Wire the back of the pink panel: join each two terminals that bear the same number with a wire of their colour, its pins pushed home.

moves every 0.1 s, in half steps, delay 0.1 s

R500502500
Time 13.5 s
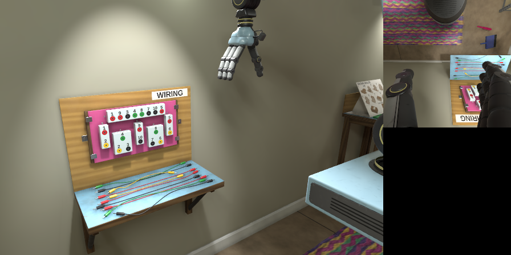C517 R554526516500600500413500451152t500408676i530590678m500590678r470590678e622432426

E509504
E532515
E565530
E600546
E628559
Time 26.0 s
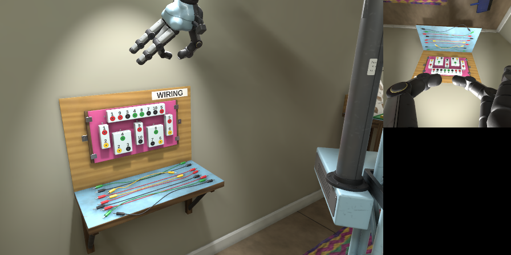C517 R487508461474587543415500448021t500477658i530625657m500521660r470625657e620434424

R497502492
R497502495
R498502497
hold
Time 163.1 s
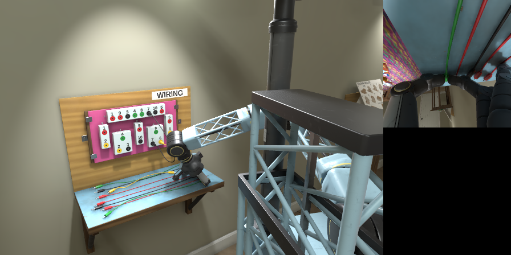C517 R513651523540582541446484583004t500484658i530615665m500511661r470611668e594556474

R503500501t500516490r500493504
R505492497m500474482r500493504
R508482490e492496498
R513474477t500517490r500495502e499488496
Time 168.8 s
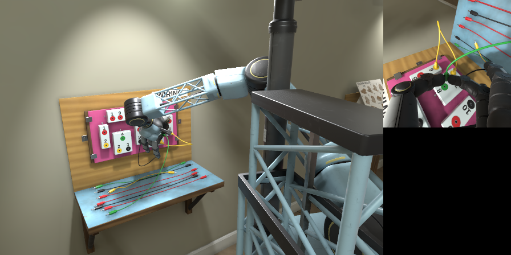C517 R467597532524558577451576458004t500484659i530593677m500511662r470593677e562527456

R491500511
R485498517
R484498519i500501499r500501500
R485496517
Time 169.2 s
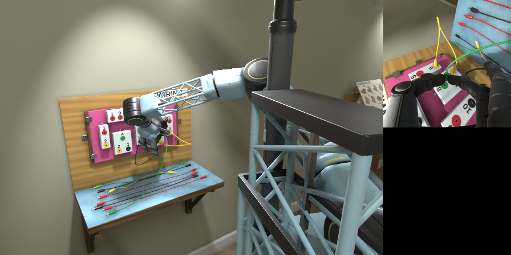C517 R465597534524559577451576458004t500484659i530593677m500511662r470594677e560528456

R486498515
R491500516
R496504515
R499506516e477524506
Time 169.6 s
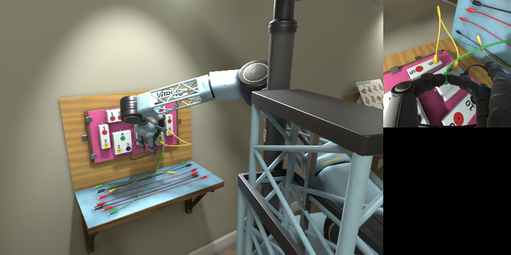C517 R461596537524559577451576458004t500484659i530594676m500511662r470595677e557530456

R499506513
R500504510
R499502506
R498502504
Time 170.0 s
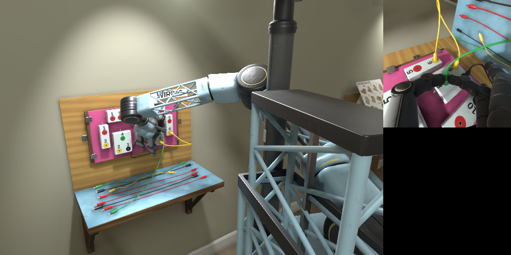C517 R461597540524559577451576458004t500484659i530595676m500511662r470595677e556533457

hold
R499502503t500510494m500484490
R499502503t500511493m500482488
R498502504t500513492m500479486
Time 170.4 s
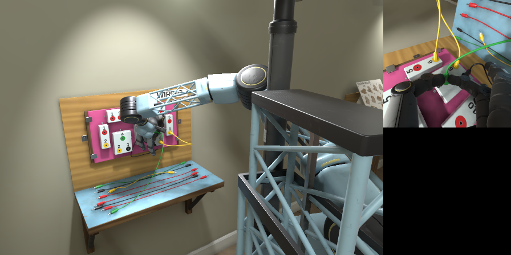C517 R460597541524558577451576458004t500484659i530595676m500511662r470595677e555533457

Rt500514491m500477484
R498502504t500516490m500475482
R498502504t500517489m500473480
R498502504
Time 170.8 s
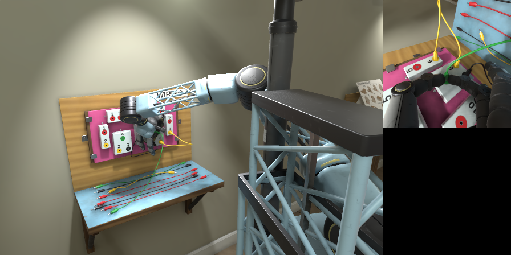C517 R460597541524558578451576458004t500484659i530594676m500511662r470595677e555533457

R499502506
hold
hold
hold
Rt500515490i500503499m500476482r500503498
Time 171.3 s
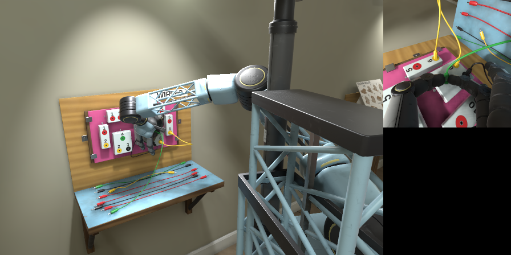C517 R460597542524558578451577458004t500484659i530594676m500511662r470595677e554534457

Rt500508494i500515493m500487490r500511494
Rt500499499i500518490m500502497r500524485
Rt500496500i500521487m500507499
Rt500495500i500516489m500508499r500516489
Rt500495500i500512490r500510492
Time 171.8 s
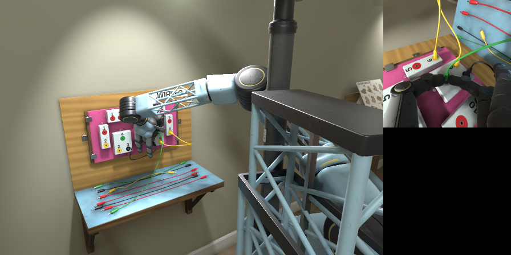C517 R459597542524558578451576458006t500483658i530612667m500513659r470614665e554534457

R503502501m500502500
Rt500498500i500505496
R504502499
R509504496
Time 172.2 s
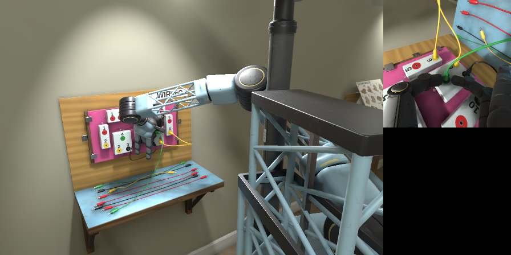C517 R459597542524558578451577458016t500479658i530620661m500519660r470624658e554534457

R514506493
R518506488t500501500
R518506488
R516506489
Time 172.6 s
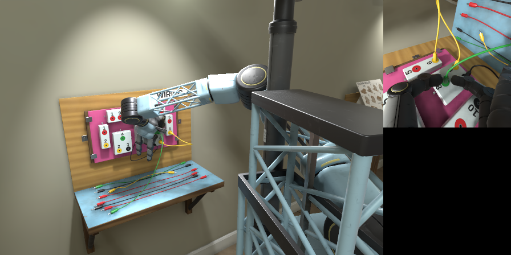C517 R461598541524558578451576458016t500478658i530623658m500518660r470624657e556533457

R513504494t500501500
hold
hold
hold
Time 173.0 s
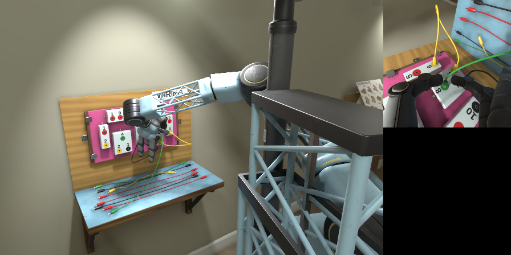C517 R463599539524558578451576458015t500479658i530623658m500518660r470624657e558531457

Rt500501500i500501499m500499500
R503500498t500505500m500495500
hold
Rm500495500
R502502503t500504500i500502498m500495500
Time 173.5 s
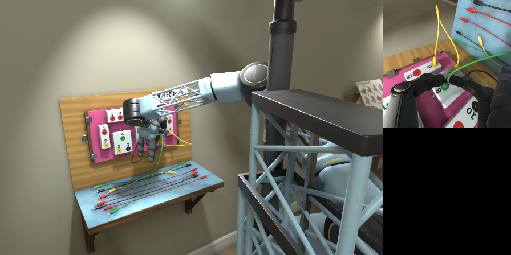C517 R464599539524558577451576458007t500483658i530623659m500514660r470624657e558531457

R500502507m500495500
R498504508t500504500m500495500
R497504509t500502499i500502498m500496498
R497504514t500508495i500499500m500486492r500494505
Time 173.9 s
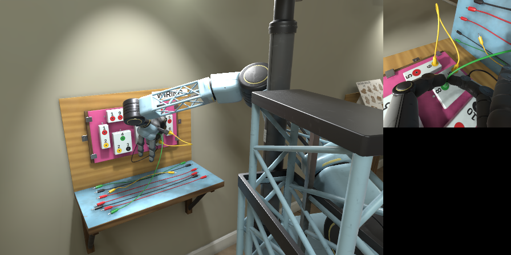C517 R463599540524558577451576458002t500486658i530622660m500511661r470624657e558532457

R497504517t500514491i500496504m500477485r500493506e477522506
R496504515t500515491i500493505m500475484r500492506
R496504512i500493505r500492506
Ri500492506m500476485r500492506
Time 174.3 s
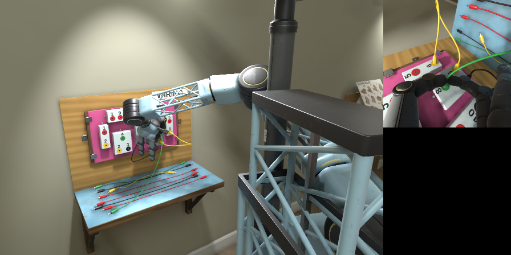C517 R463599541524558578451576458000t500487656i530615665m500510659r470617663e557533458

Ri500492505r500492505
Ri500493505r500492505
Ri500496502r500492505
Ri500496502r500492505
